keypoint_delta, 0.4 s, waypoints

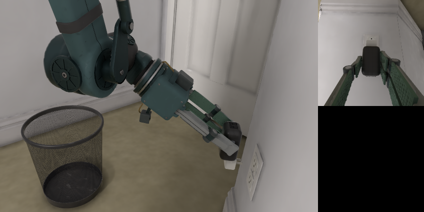R 165 311 458, 81 58 -13, 16 0 99, 52. Camera 727, 2 46 89, 100 -4 0

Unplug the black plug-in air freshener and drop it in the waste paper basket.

R392482535487537573451538529
